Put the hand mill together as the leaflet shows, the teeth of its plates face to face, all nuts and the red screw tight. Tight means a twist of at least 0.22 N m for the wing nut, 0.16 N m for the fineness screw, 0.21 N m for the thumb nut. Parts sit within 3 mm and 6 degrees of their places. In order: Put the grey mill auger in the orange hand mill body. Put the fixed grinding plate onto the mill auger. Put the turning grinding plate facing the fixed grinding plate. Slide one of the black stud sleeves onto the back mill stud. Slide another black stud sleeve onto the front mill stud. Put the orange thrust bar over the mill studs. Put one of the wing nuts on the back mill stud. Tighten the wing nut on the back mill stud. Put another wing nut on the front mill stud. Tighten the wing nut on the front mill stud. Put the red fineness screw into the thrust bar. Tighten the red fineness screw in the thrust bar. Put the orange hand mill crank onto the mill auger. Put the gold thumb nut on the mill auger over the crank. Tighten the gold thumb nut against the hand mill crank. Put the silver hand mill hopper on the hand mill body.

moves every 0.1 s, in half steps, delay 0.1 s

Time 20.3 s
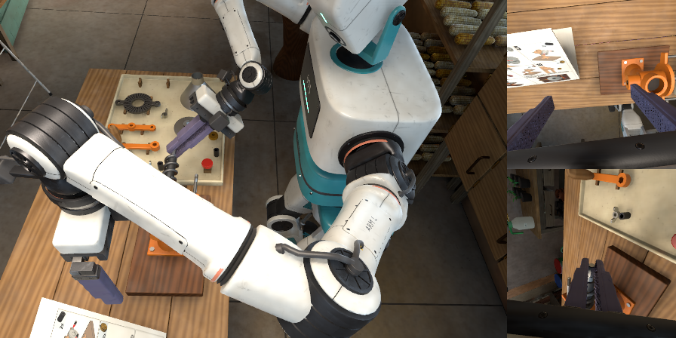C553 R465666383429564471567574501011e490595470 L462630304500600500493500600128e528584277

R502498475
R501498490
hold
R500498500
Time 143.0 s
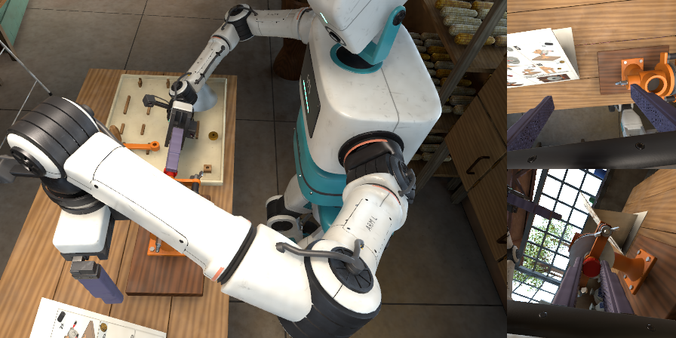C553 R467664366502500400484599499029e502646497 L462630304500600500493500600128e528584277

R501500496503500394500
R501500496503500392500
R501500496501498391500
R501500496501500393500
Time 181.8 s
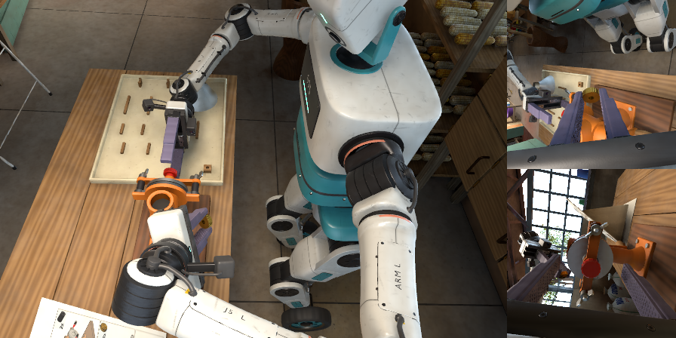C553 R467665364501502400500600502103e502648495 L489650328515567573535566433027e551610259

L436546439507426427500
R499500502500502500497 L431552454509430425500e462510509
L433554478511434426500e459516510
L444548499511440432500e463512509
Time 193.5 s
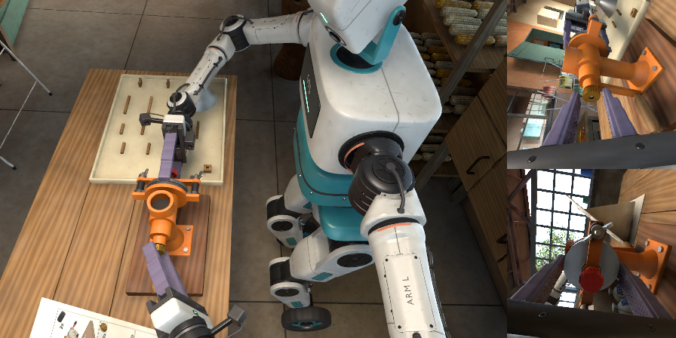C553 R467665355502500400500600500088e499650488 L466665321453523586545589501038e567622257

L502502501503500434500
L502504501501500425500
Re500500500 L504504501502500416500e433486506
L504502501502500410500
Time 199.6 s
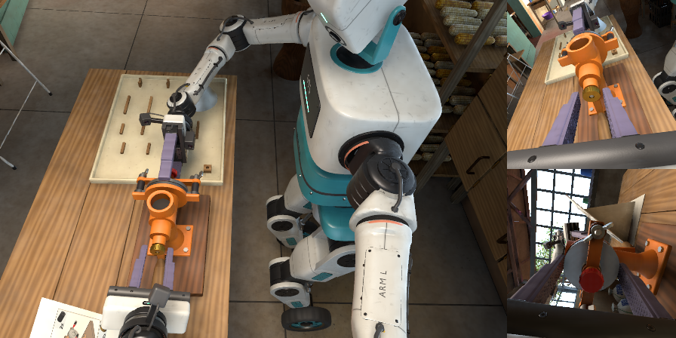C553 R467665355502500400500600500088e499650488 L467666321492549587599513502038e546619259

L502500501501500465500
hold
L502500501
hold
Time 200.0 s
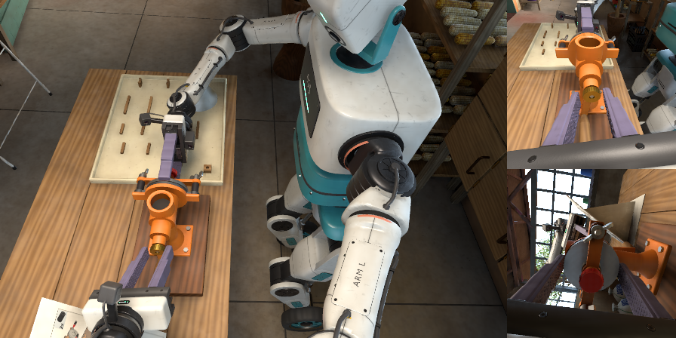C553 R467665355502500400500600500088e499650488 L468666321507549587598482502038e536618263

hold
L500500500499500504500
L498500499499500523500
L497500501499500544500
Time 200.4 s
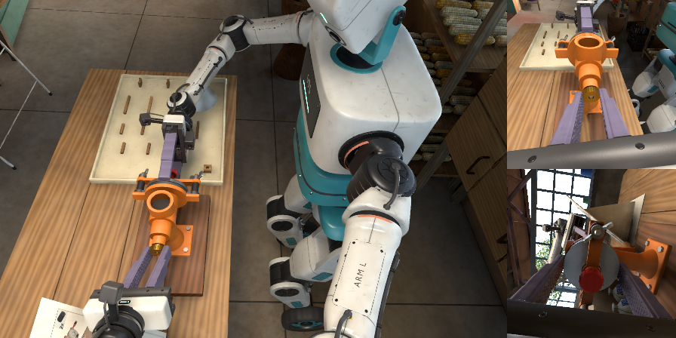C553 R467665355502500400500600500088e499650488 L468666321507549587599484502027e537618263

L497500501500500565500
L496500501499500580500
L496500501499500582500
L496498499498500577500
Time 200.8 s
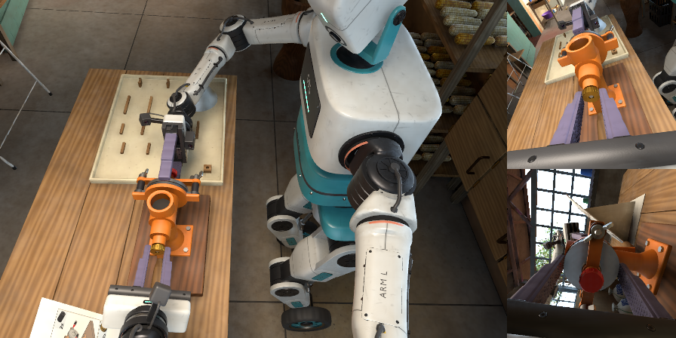C553 R467664355502500400500600500088e499651488 L467666321483548586595530502027e552620258

L498498499498500571500
L498498499498500565500
L498498499498502558500
L498498499499502554500
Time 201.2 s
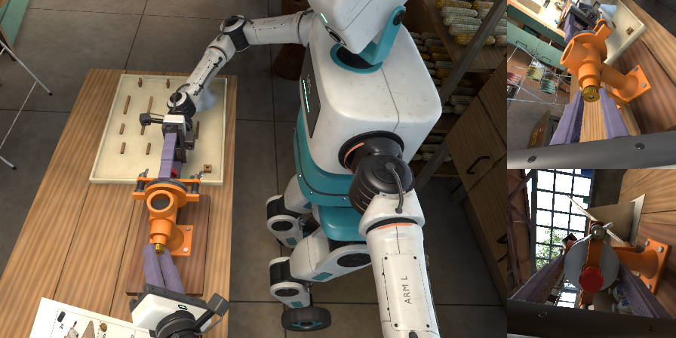C553 R467664355502500400500600500088e499651488 L466665321460533586566575502027e565621257

L498498499499500554500
L498498499497500554500
L500498500497500554500
L500496500497500556500
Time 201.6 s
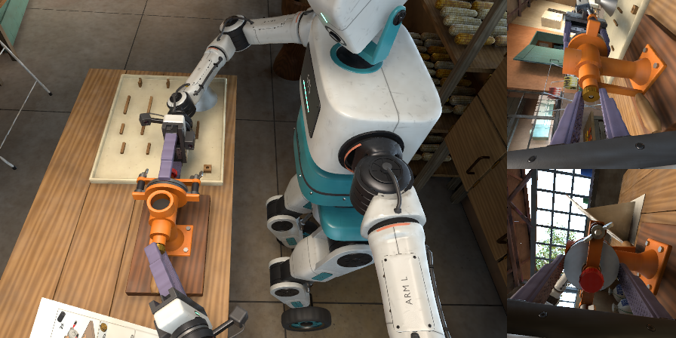C553 R467664355502500400500600500088e499651488 L466665321450514586530596501027e566622257

L500496500498500558500
L500496500496502564500
L500496500496502572500e437516505
L502496501497500575500
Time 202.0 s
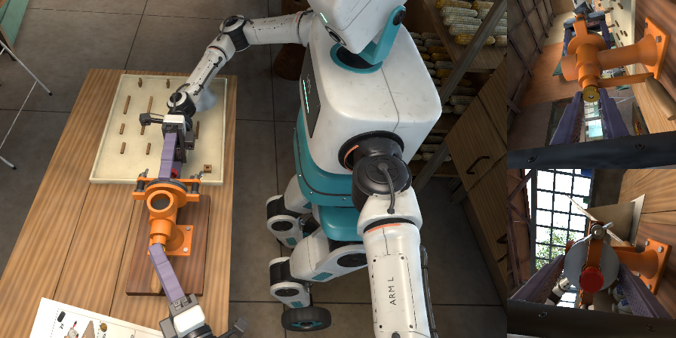C553 R467664355502500400500600500088e499651488 L466664321449492586485599500027e560624257

L502496501497500568500
L501498503497500554500
L501500503498498531500
hold
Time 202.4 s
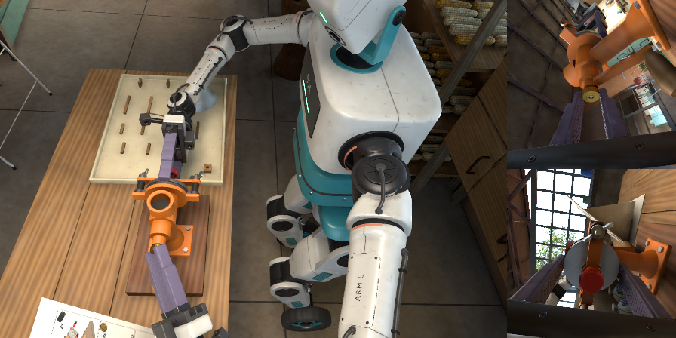C553 R467664355502500400500600500088e499650488 L466663321459469586439579500027e546630260

hold
hold
L499500502498500499515
L499500502498500499511
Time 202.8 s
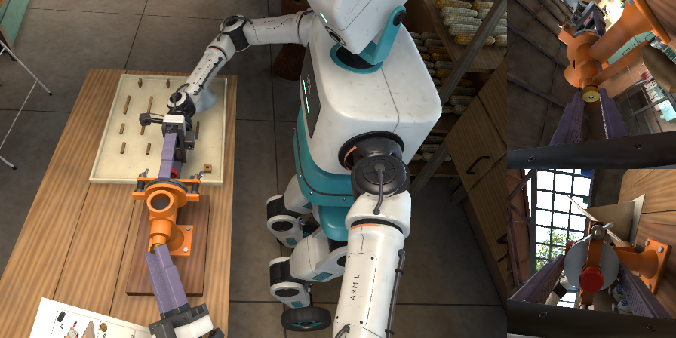C553 R467664355502500400500600500088e499650488 L466663321460467585436577499027e545631261

hold
hold
hold
hold
L500500500500500487500
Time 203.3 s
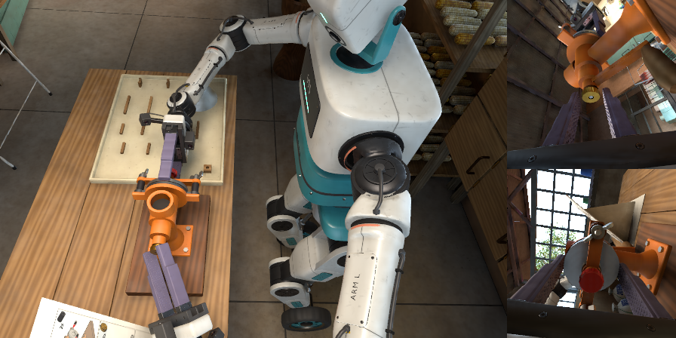C553 R467664355502500400500600500088e499651488 L466663321460468586436577499038e545631261

L500502500502500463500
L500504500502500442500
L498504499501502425500
L498504499501502420500
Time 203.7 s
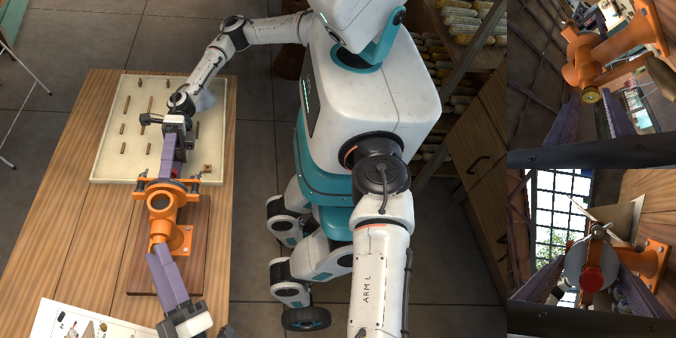C553 R467664355502500400500600500088e499651488 L466664322453478585457590499038e552627258

L501502498501500427500
L501504498501498431500
L501504498502500435500
L500502500503500438500
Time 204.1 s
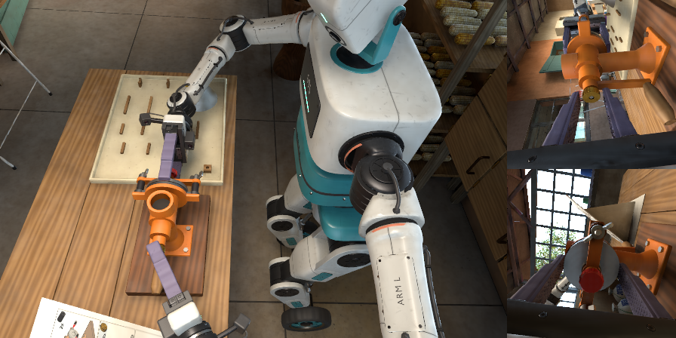C553 R467664355502500400500600500088e499651488 L466665321449507586513599500038e565622257

L500502500501500439500
L502502501501500437500
L502504501502500435500
L502504501502500429500
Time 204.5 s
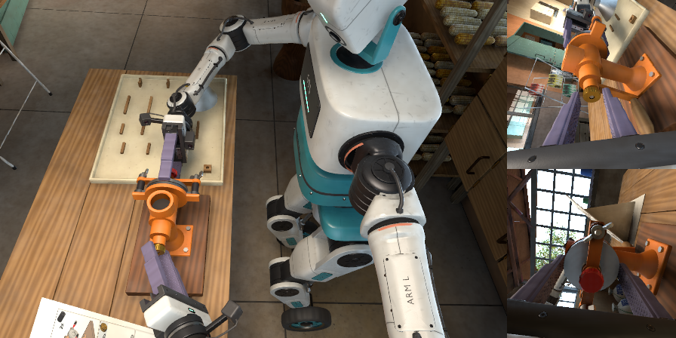C553 R467664355502500400500600500088e499650488 L466665321457528586556583501038e566621257

L504504501502500421500
Re500500500 L504504499503500413500e426488508
L504502499503500406500
L504498501501500412500
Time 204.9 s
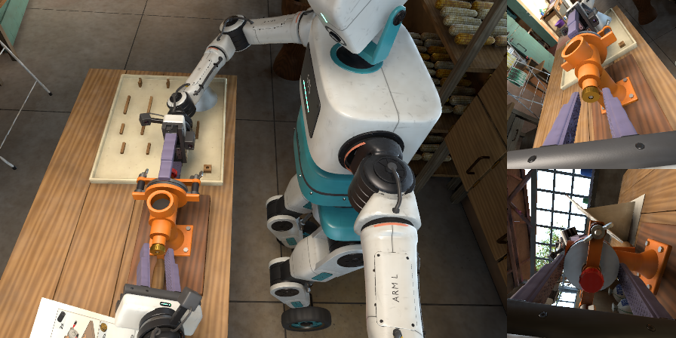C553 R467664355502500400500600500088e499651488 L467666321479546587593538502038e554620258

L504502501501500427500
L502500501501500452462
L502500501500500479500
hold
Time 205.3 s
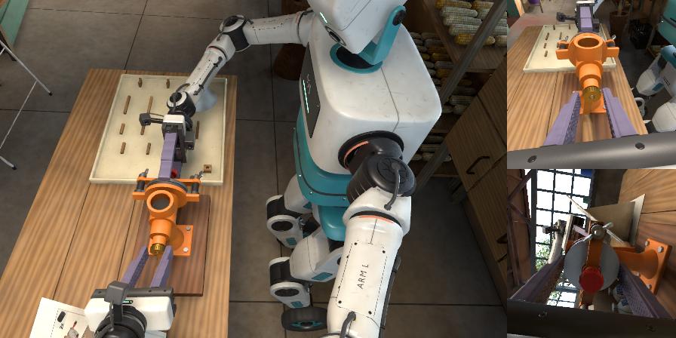C553 R467665355502500400500600500088e499651488 L467666321506549587599485502038e537618262

L502500501500500500500
hold
hold
L499500502500500513500
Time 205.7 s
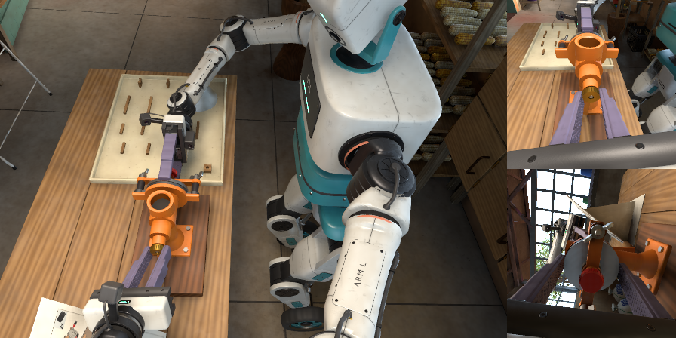C553 R467665355502500400500600500088e499651488 L468666321507549587598483502027e537618263

L497500501500500534500
L497500501499500554500
L496500501498500573500
L496500501499500582500
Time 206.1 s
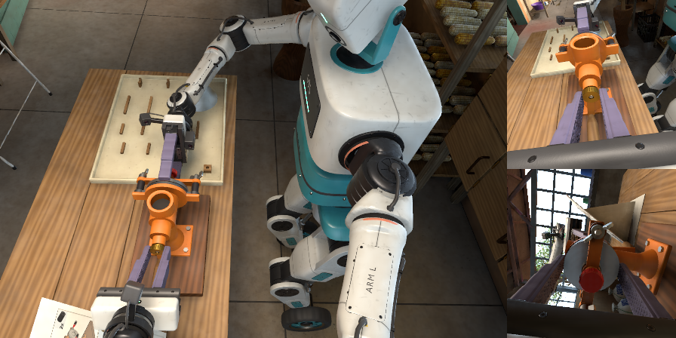C553 R467665355502500400500600500088e499651488 L467666321495550586600506502027e545619260

L496498501499500580500
L496498499499500575500
L496498499497500568500
L498498499497500560500
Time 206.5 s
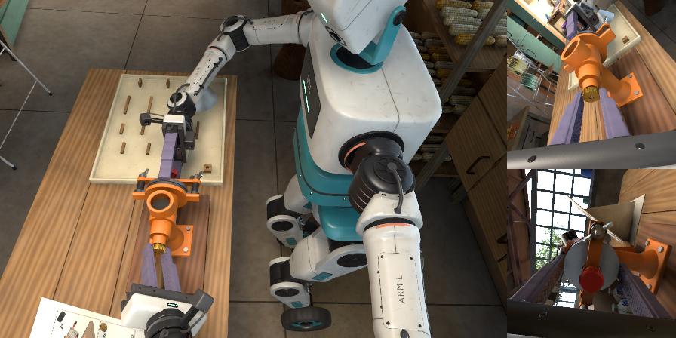C553 R467664355502500400500600500088e499651488 L467666321467539586578562502027e561621257

L498498499499500556500
L498498499497500554500
L498498499497500554500
L498498499497500554500
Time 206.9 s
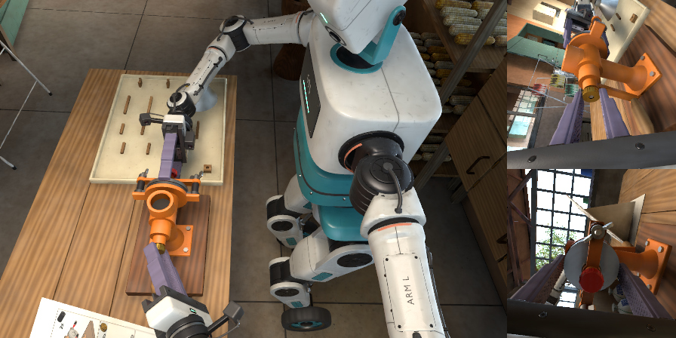C553 R467664355502500400500600500088e499651488 L466665321453522586544590501027e567621257

L500496500497500554500
L500496500498500558500
L500496500497500562500
L500496500497502568500e446516504
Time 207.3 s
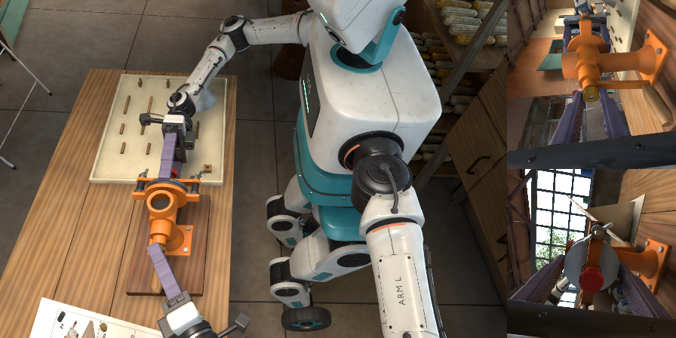C553 R467664355502500400500600500088e499651488 L466664321448501585503600501027e564623257

L500496500497502575500
L502496501498500573500e426528514
L502498501497498562500
L502498501497498543500
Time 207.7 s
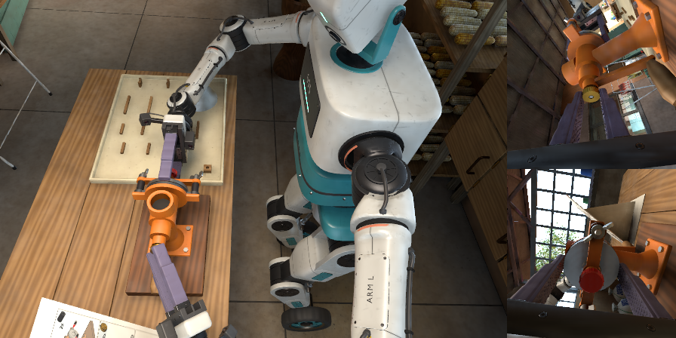C553 R467664355502500400500600500088e499651488 L466664321455475586452588500027e550628259

L500500500498500518500
L500500500499500504500
hold
hold
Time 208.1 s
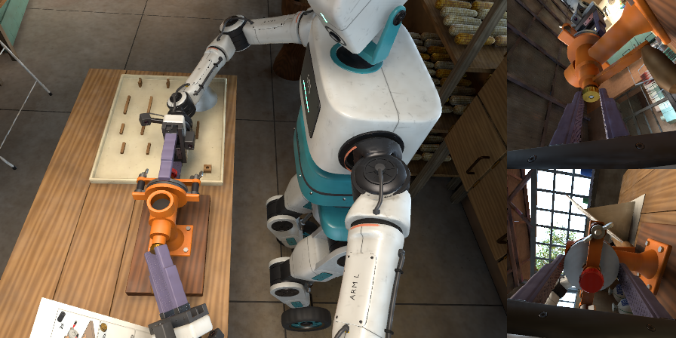C553 R467664355502500400500600500088e499651488 L466663321460467586436577499027e545631261

L500500500500500500515
L500500500500500500511
hold
hold
hold
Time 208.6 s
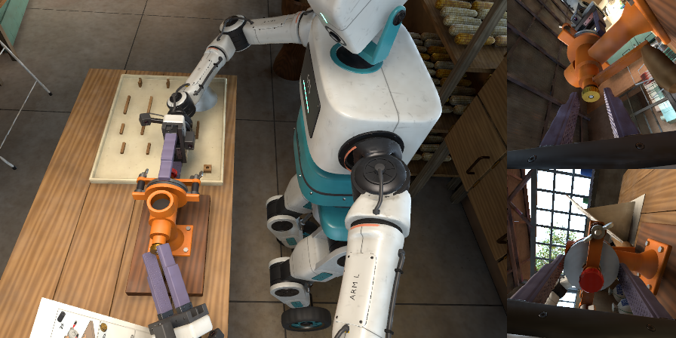C553 R467664355502500400500600500088e499651488 L466663321460467586436577499042e545631261

hold
hold
L500502500500500481500
L499502502500500456500
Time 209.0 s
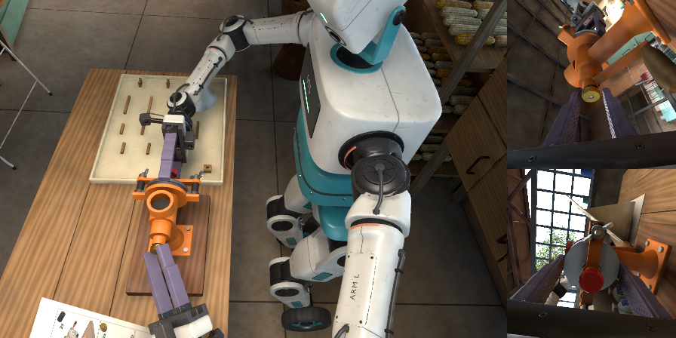C553 R467664355502500400500600500088e499651488 L466664321459468586437578499038e545631261

L499502502500500435500
L500504500502500421500
L500504500502500421500
L500504500501500427500
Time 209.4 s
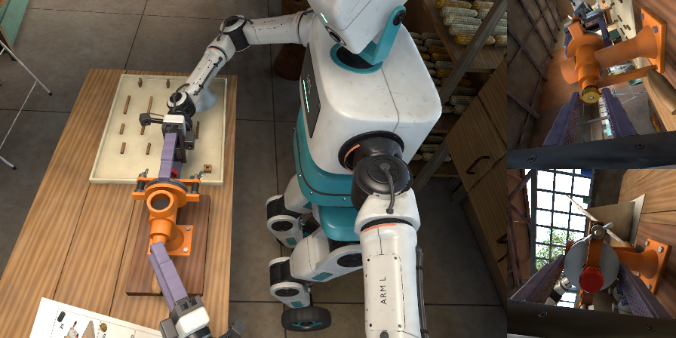C553 R467664355502500400500600500088e499651488 L466664322449491585484599500038e558624257

L500504500501500433500
L500502500501500437500
L500502500503500440500
L501504498503500440500
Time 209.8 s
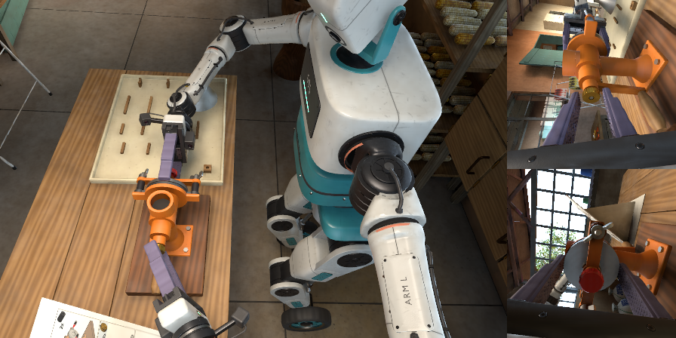C553 R467664355502500400500600500088e499651488 L466665322451517585533595500038e567622257

L502504501502500435500
L502504501501502433500
L502502501502500427500
L504502501503500419500
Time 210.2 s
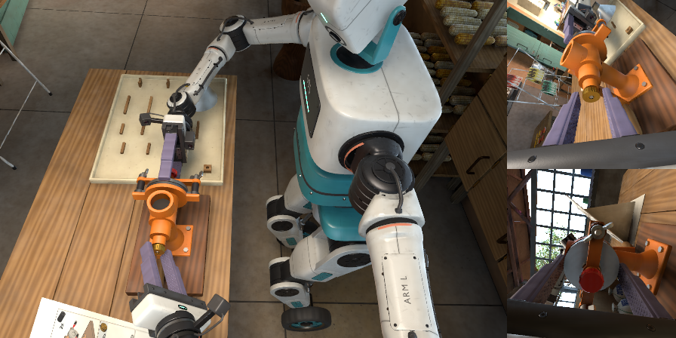C553 R467664355502500400500600500088e499651488 L466665321465537586573568501038e564621257

Re500500500 L504504499502500410500e419484510
L504502499501500406500
L504498501502500416500
L506502502501500433462
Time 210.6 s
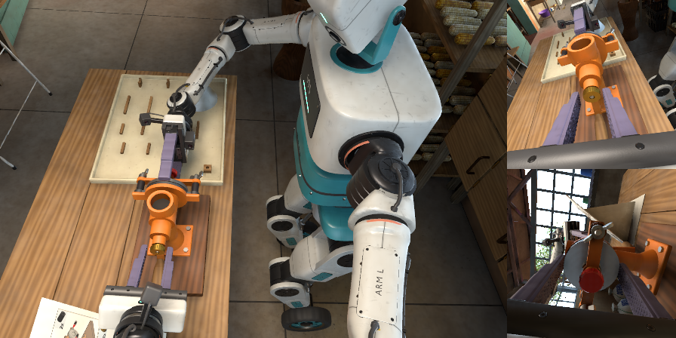C553 R467664355502500400500600500088e499651488 L467666321495550587600508502038e547618259

L502500501500500460500
L500500500500500485500
hold
hold
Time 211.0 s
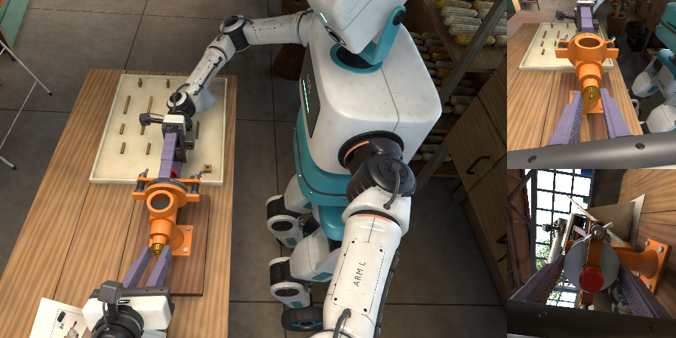C553 R467664355502500400500600500088e499651488 L468666321507549587598482502026e536617263

L499500502
hold
L499500502498500518500
L497500501500500540500
L496500501499500561500
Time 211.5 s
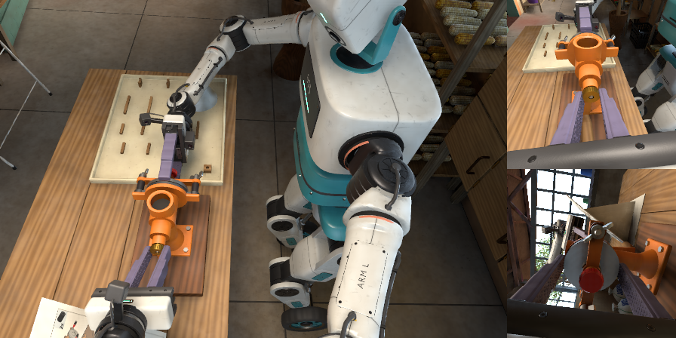C553 R467665355502500400500600500088e499651488 L468666321502550586600492502026e538618262

L496500501498500577500
L496500501499500582500
L496498501499500580500
L496498501499500573500
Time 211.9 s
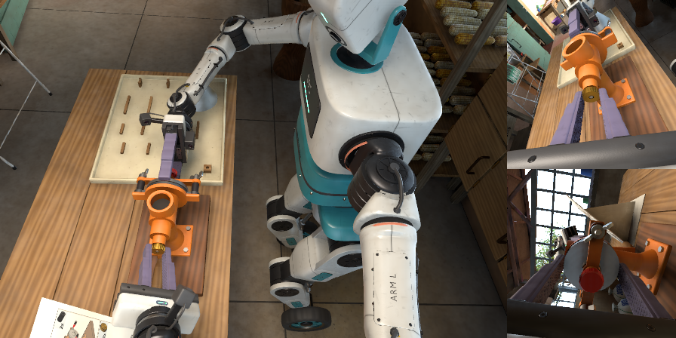C553 R467664355502500400500600500088e499651488 L467666322474544586588548502026e555620258

L498498499500500565500
L498498499498500558500
L498498499499500556500
L498498499499500554500
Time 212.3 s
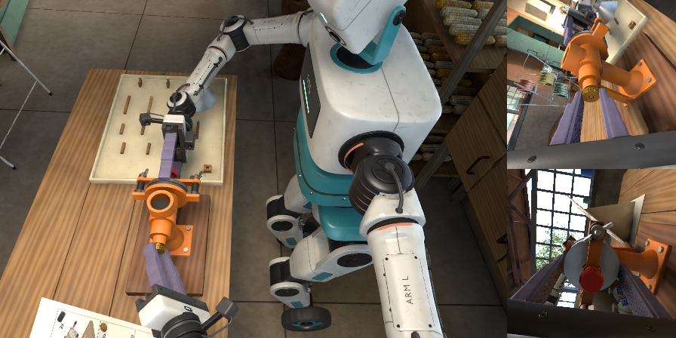C553 R467664355502500400500600500088e499651488 L466665322456527586555583501026e566621257

L498498499497500554500
L498498499497500554500
L500496500497500556500
L500496500498500558500
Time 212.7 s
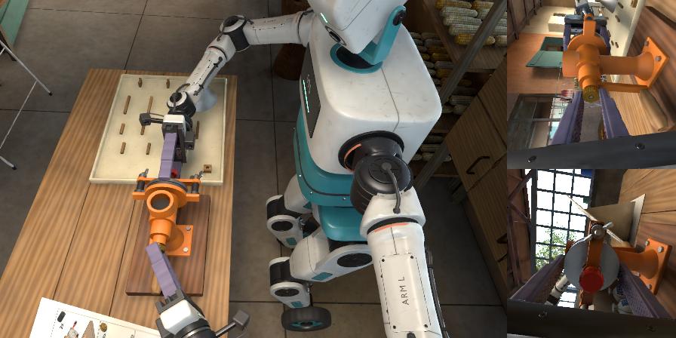C553 R467664355502500400500600500088e499651488 L466665322449508586517599501026e566622257

L500496500497500562500
L500496500496500570500e440514504
L500496500496500577500
L500496500496500570500
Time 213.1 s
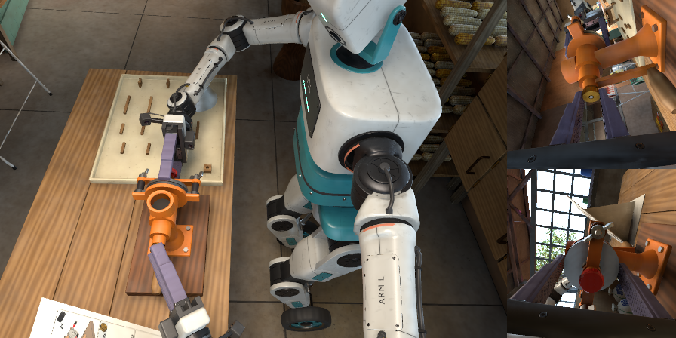C553 R467664355502500400500600500088e499651488 L466664321451483586467594500026e557625258

L502498501498500558500
L502498501499498535500
L500500500498498512500
hold
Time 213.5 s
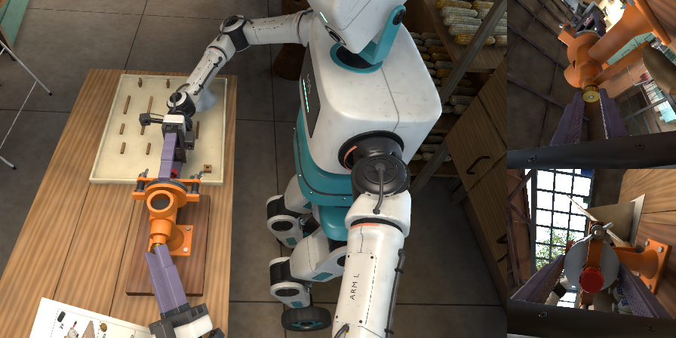C553 R467664355502500400500600500088e499651488 L466663321460467586436577499026e545630261

hold
L500500500500500500515
L500500500500500500512
hold
hold
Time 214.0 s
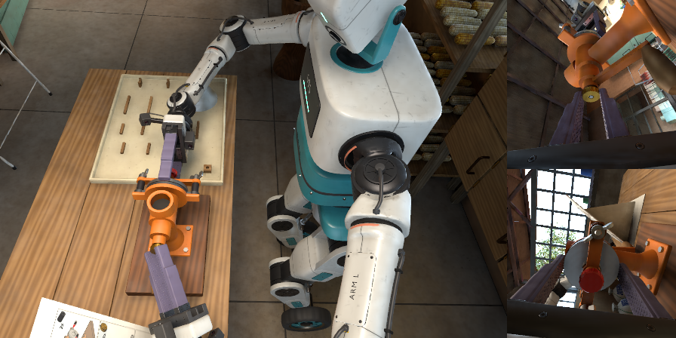C553 R467664355502500400500600500088e499651488 L466663321460467586436577499038e545631261

L500500500499500491500
L499502502500500468500
L499502502501500446500
L500502500501500427500
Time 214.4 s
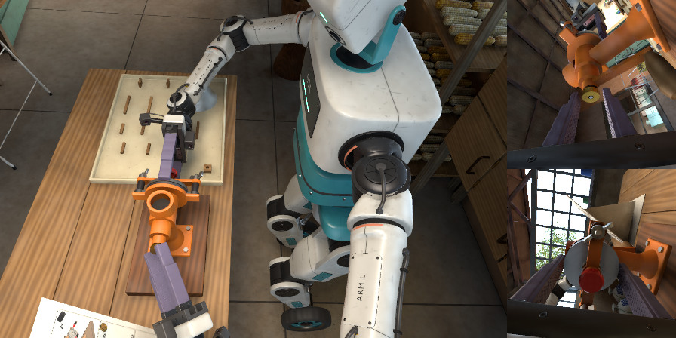C553 R467664355502500400500600500088e499651488 L466664322455474586449586499038e548629260

L500504500501500420500
L500504500501500425500
L498504499501500431500
L500504500502500435500
